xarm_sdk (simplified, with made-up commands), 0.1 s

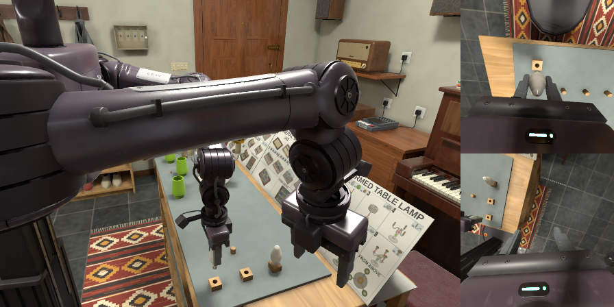R 530 -362 369, 18 11 -98, 53 -85 0, 68. L 393 -78 133, 0 0 -100, -17 99 0, 33. Base. Camera 325 -672 714, 16 90 -41, 99 -17 1
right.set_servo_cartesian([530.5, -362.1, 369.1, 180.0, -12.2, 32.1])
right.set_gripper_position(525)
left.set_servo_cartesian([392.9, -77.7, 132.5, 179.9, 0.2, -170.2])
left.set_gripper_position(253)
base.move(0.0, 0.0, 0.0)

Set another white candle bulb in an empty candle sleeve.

right.set_servo_cartesian([530.1, -364.9, 368.4, 180.0, -12.3, 32.1])
left.set_servo_cartesian([392.6, -80.0, 132.3, 179.9, 0.2, -170.2])
left.set_gripper_position(0)
base.move(-0.1, 12.8, 1.0)
